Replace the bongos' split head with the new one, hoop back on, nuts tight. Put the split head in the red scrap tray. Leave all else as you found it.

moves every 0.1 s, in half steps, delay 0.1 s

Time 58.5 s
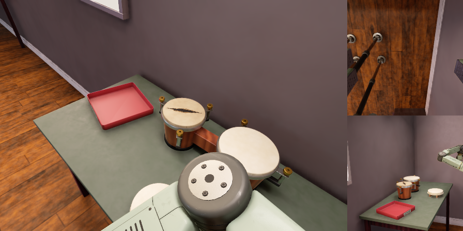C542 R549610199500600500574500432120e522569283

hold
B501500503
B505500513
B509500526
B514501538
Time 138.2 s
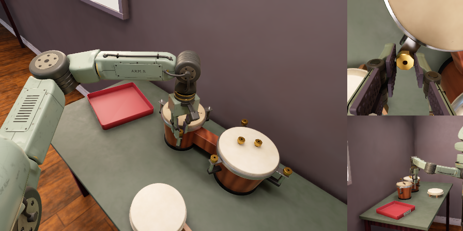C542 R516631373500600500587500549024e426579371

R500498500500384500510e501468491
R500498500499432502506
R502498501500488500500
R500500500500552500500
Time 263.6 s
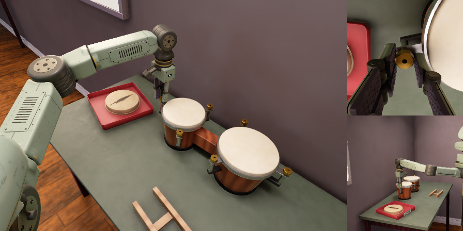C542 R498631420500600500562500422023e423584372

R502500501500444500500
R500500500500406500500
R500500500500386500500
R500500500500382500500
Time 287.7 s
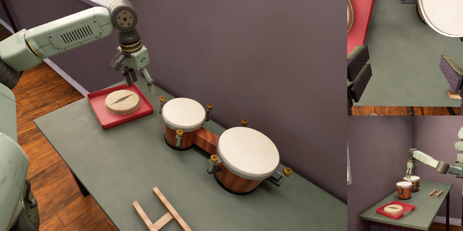C542 R480606400514599509577495436090e392574361

hold
hold
hold
hold
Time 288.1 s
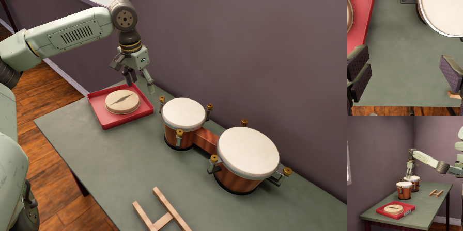C542 R480606400514599509577495436090e392574361

done
